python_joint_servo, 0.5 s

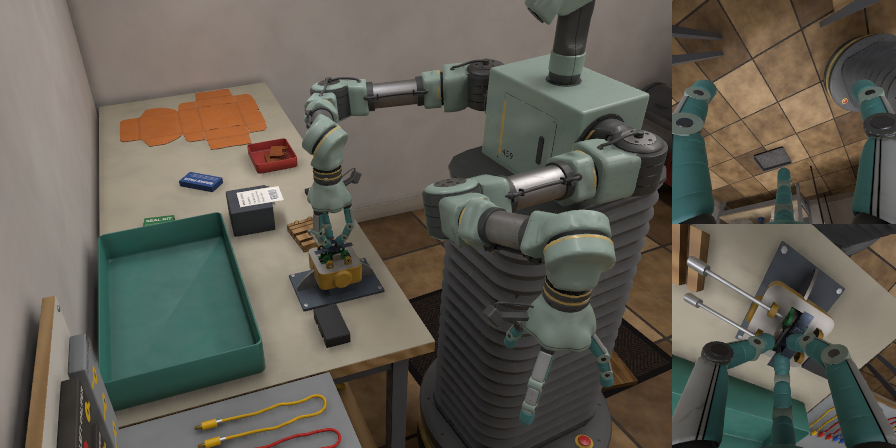R joints 84 32 -80 102 -133 117 125, 503 -123 127, -1 3 -100, 10 99 2, 15, tips 0 -20 147, 12 5 148, -12 4 148. L joints 88 -9 69 105 32 142 119, 426 459 217, 0 0 -100, 0 -100 0, 142, tips 0 82 147, 71 -41 147, -71 -41 147. Torso joints 341. Base. Camera 942 894 903, -34 -76 -55, -90 43 -4
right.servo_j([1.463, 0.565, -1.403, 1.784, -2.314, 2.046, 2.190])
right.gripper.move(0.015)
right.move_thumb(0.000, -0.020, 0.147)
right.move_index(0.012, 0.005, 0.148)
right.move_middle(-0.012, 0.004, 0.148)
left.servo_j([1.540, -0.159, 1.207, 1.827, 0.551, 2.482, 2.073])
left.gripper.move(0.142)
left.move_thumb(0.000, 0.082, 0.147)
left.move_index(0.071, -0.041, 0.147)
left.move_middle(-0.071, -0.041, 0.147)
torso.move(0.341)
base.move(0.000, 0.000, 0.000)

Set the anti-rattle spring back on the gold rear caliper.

right.servo_j([1.449, 0.563, -1.408, 1.789, -2.328, 2.033, 2.200])
right.gripper.move(0.000)
right.move_thumb(0.000, -0.021, 0.147)
right.move_index(-0.005, 0.003, 0.140)
right.move_middle(0.005, 0.002, 0.139)
